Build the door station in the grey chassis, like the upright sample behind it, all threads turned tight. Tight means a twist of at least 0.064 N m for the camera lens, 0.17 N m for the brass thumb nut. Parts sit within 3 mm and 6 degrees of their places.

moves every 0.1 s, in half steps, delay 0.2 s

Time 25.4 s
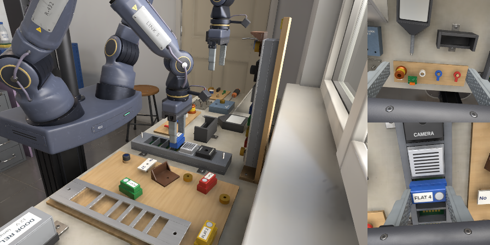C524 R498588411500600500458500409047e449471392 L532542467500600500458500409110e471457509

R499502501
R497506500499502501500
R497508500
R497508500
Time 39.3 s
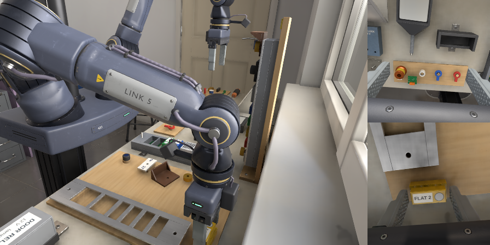C524 R515595329500600500545500589059e442510343 L532542467500600500458500409110e471457509

hold
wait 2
R499480501500500500490
R497460503500502500500
R496432513500512500500
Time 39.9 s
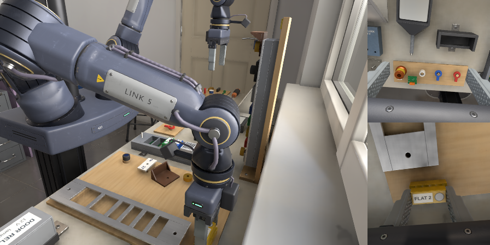C524 R515595329500600500545500589047e442510343 L532542467500600500458500409110e471457509

R490418527500524500500
R482436553500550500500
R473468576500574500500
R471490589500586500500
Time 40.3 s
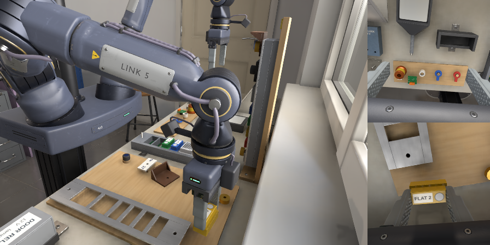C524 R514583331500600500552500585047e440502345 L532542467500600500458500409110e471457509

R469496589501590501500
R469498591501590501500
R469498589501590501500e494456531
R469498589500590500500e497460534
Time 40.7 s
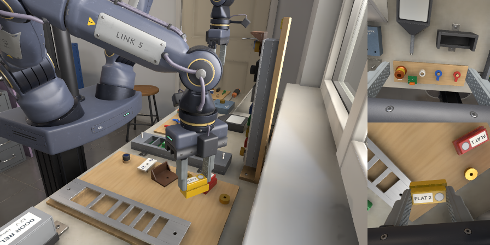C524 R508579348500600500590500543047e436489350 L532542467500600500458500409110e471457509

R469498589500590500500
R470500590500590500500
R470498590503590500500
R469498589503590500500
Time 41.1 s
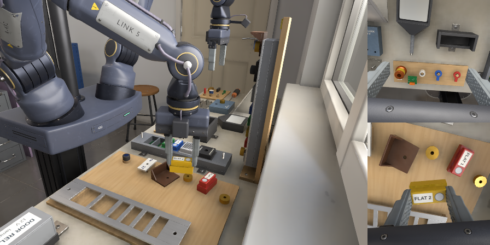C524 R501579366500600500598500479047e435480358 L532542467500600500458500409110e471457509

R469498589500590500500
R469498589500590500500
R469498591500590500500
R469498589501588501500
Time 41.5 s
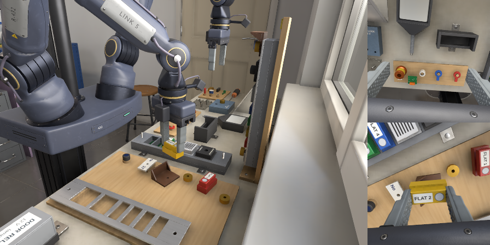C524 R495579385501600500566500425047e435472369 L532542467500600500458500409110e471457509

R469500589501590501500
R470500587500590500500
R470504584500586500500
R476524565500564500500
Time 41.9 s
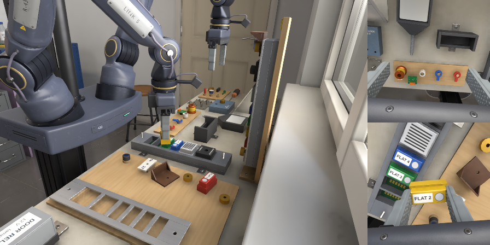C524 R489579403500600500507500400047e437466382 L532542467500600500458500409110e471457509

R484542541501542499500
R493542515501520499500
R497526503
R497514500
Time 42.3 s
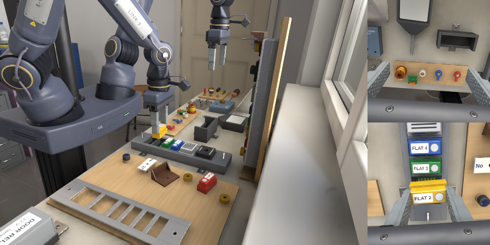C524 R484584417500600499461499408047e440464395 L532542467500600500458500409110e471457509

R497502500500500500500
hold
hold
hold
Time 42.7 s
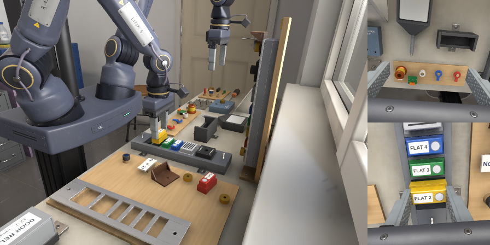C524 R484588418501600499458500409047e443466396 L532542467500600500458500409110e471457509

R497504500
R497508500501500501500
R497508500
R499508501
R499510501
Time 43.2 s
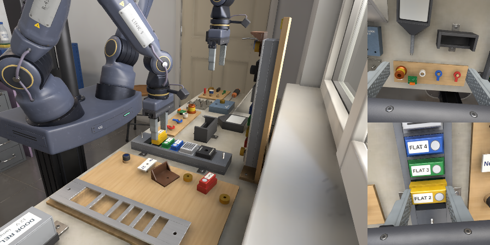C524 R484589418500600500458500409047e443466396 L532542467500600500458500409110e471457509

R499510499
R497512500
R497510500
R497510500
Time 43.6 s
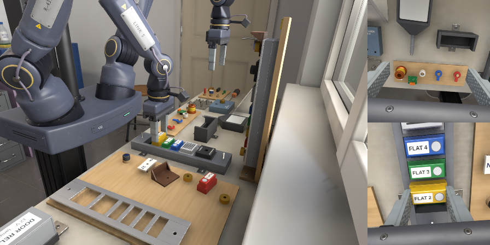C524 R484591418500600500458500409047e445467397 L532542467500600500458500409110e471457509

R497508500
R497508500
R497508500
hold
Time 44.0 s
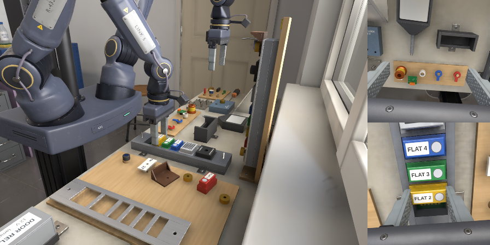C524 R484593418500600500458500409047e447468397 L532542467500600500458500409110e471457509

hold
hold
hold
R497500500500500500510
R497500500500500500509
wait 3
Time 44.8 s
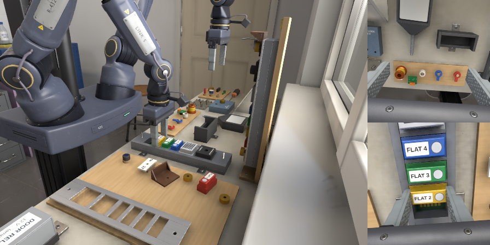C524 R484594418500600500458500409047e447469398 L532542467500600500458500409110e471457509

hold
R500496500
R500482500
R499464499500500500503
R504438490500502500500
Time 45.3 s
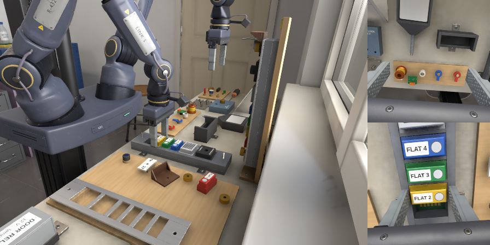C524 R484594418500600500458500409056e447469398 L532542467500600500458500409110e471457509

R516422476500504500500
R536438446500506500500
R554472420500510500500
R567492402500512500500
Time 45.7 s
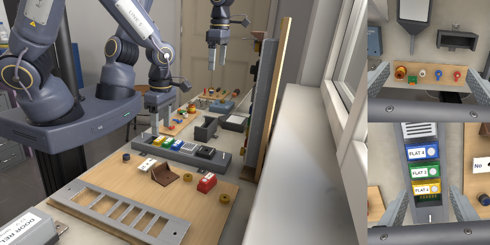C524 R486581415500600500456500410059e440464394 L532542467500600500458500409110e471457509

R568498401500512500500
R567500402500512500500
R567500402499514499500
R565500404499512499500
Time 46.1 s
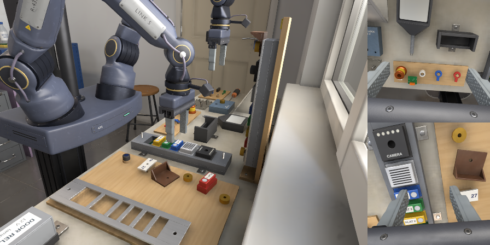C524 R500579395499600500449500414059e442468385 L532542467500600500458500409110e471457509

R564502405499512499500
R555518419499510499500
R542534437499508499500
R522536465
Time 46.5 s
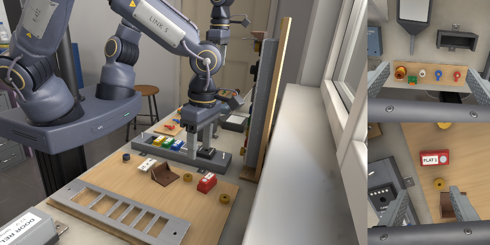C524 R515580375499600500441500419059e448476378 L532542467500600500458500409110e471457509

R507530487
R500516500
hold
hold
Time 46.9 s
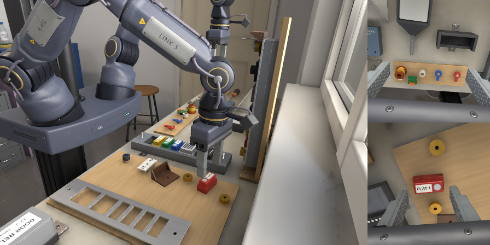C524 R519587368500600500439499421059e454484375 L532542467500600500458500409110e471457509

hold
R497508503e502508490
R496518501501498499500e504512487
R494528500
R496530501500498500500
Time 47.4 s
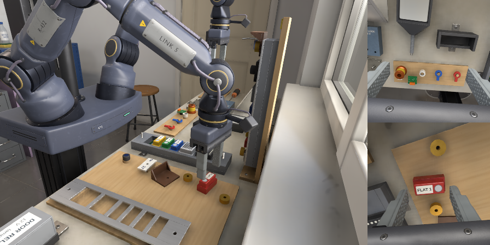C524 R519589369500600500439500420059e454485375 L532542467500600500458500409110e471457509

R497526503
R499516501500500500481
R499508499
hold
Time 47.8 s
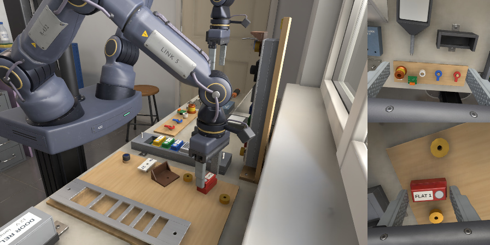C524 R519594369500600500440500420059e456487374 L532542467500600500458500409110e471457509

hold
hold
hold
hold
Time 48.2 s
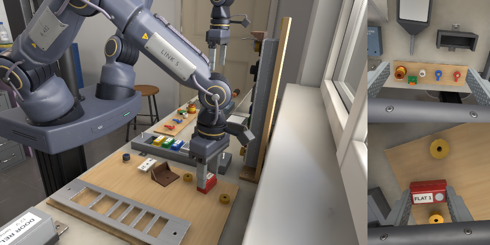C524 R519595369500600500440500420047e457488374 L532542467500600500458500409110e471457509

hold
R499482501500500500490
R497464503
R491434508
R483418519500498500500
R462434547500494500500
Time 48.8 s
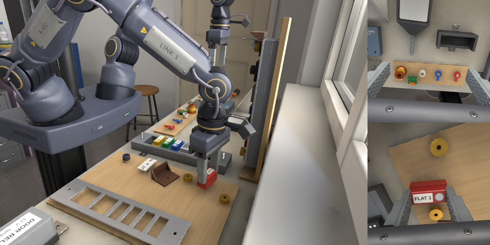C524 R518590369500600500440500420047e455486374 L532542467500600500458500409110e471457509

R439466575500490500500
R426488591500490500500
R425494595501490501500
R425498595501490501500
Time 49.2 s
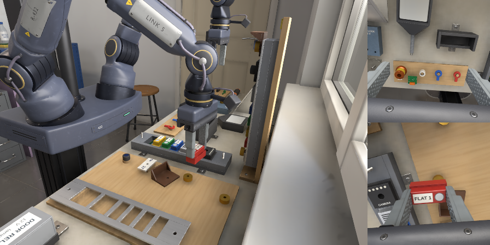C524 R509579380501600500444500417047e447475378 L532542467500600500458500409110e471457509

R425500595500490500500
R425500592500490500500
R423498593501490501500
R425500592501490501500
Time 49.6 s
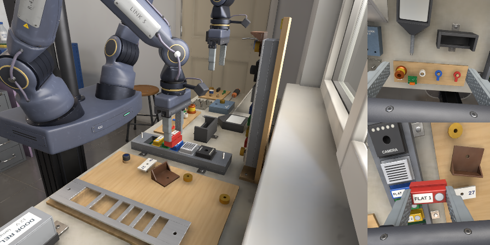C524 R494579400501600500450500413047e440466385 L532542467500600500458500409110e471457509

R429506588500490500500
R448524564500492500500
R470540538
R488540514
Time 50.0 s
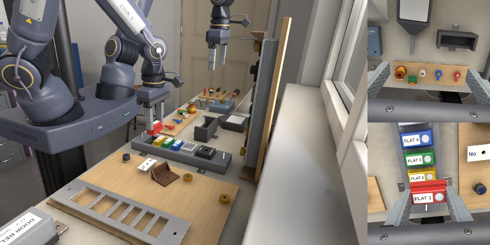C524 R479580418501600500457500410047e435461394 L532542467500600500458500409110e471457509

R496528504
R497514500
hold
hold
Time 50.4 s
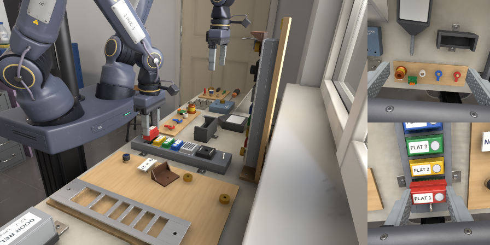C524 R476588421500600500457500410047e440463398 L532542467500600500458500409110e471457509

hold
R499500499
R499504499
R500508500
R499510501
R497510500
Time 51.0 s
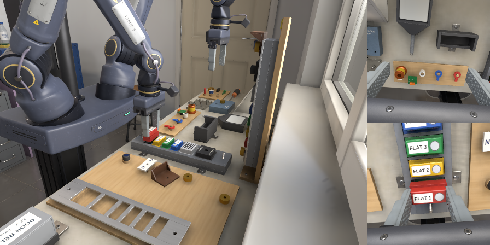C524 R476588421500600500457500410047e440463399 L532542467500600500458500409110e471457509

R497510500
R497510500e511510495
R497510500e511510495
R497510500e510508499
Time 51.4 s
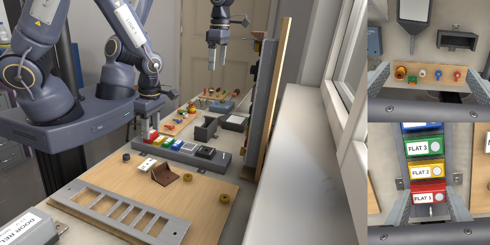C524 R476591421500600500457500410047e442465400 L532542467500600500458500409110e471457509

R499510501e510508502
R499508501e510506502
R497508500e508506503
R497506500e507506502
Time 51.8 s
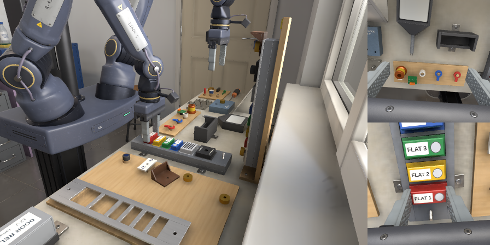C524 R476593421500600500457500410047e444466399 L532542467500600500458500409110e471457509

R497504500e504504501
Re503502500
hold
hold
R497498500
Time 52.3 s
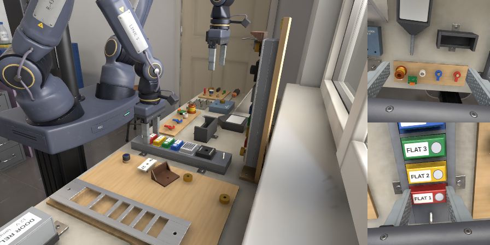C524 R476594421500600500457500410047e445467400 L532542467500600500458500409110e471457509

hold
hold
hold
R497500500500500500510
R497500500500500500509
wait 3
R500498500
R500492500
R499480499
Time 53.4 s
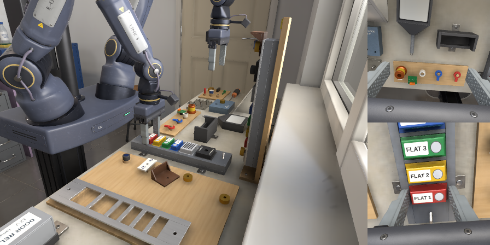C524 R476594421500600500457500410056e445467400 L532542467500600500458500409110e471457509

R499460496500496500531
R496434487500486500500
R495424472500466500500
R491448450500440500500
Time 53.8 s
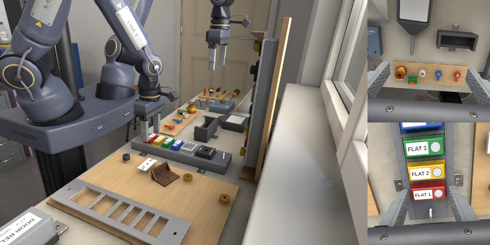C524 R476590421500600500458500409056e442465398 L532542467500600500458500409110e471457509

R490478432500422500500
R490494426500416500500
R489498428500414500500
R487498429499414501500
